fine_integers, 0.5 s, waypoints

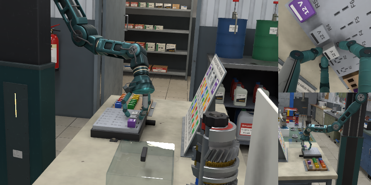R -55 -487 64, 2 2 -100, 75 66 3, 34, tips 0 -14 152, 39 22 152, -15 8 153. Base. Camera -1278 -896 480, 92 31 -25, 33 -94 5
-5510,-48651,6364,12906,28555,406,3384,0,-1427,15237,3860,2228,15191,-1458,842,15293,0,0,0

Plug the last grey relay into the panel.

-5517,-48663,7369,12894,28533,415,3172,0,-1447,15245,3734,2176,15224,-1315,697,15245,84,1,5
